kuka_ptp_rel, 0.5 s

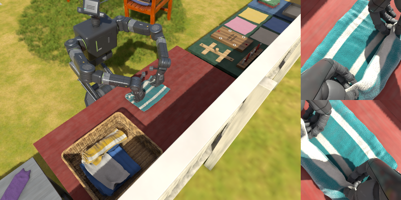R joints 106 20 -105 60 116 -81 21, 556 -94 824, -69 0 -72, 68 34 -65, 4, tips 18 43 123, 21 63 126, 4 61 125, -12 53 120, -28 59 109. L joints 106 19 -105 60 116 -81 22, 553 82 823, -70 0 -72, -67 34 65, 5, tips 17 -39 124, 23 -59 126, 3 -59 124, -12 -56 120, -27 -56 110. Torso joints 174. Base. Camera 1262 -702 1951, -41 45 -79, 72 69 2

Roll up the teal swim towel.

R: PTP_REL {A1 3.91, A2 3.92, A3 -3.00, A4 10.57, A5 -5.42, A6 10.20, A7 4.95}
R: GRIP(51.5)
R: SET_thumb({thumb_x -4.6, thumb_y -57.9, thumb_z 16.8})
R: SET_index({index_x 0.5, index_y 35.2, index_z 7.2})
R: SET_middle({middle_x -0.5, middle_y 25.5, middle_z 4.2})
R: SET_ring({ring_x -0.7, ring_y 24.6, ring_z 2.0})
R: SET_little({little_x 0.1, little_y 19.1, little_z -0.1})
L: PTP_REL {A1 3.35, A2 4.33, A3 -2.06, A4 10.85, A5 -6.13, A6 10.03, A7 5.06}
L: GRIP(51.7)
L: SET_thumb({thumb_x -5.4, thumb_y 57.3, thumb_z 16.4})
L: SET_index({index_x 1.1, index_y -39.8, index_z 8.1})
L: SET_middle({middle_x -0.2, middle_y -26.9, middle_z 4.3})
L: SET_ring({ring_x -0.2, ring_y -22.8, ring_z 1.5})
L: SET_little({little_x 0.6, little_y -22.6, little_z -0.6})
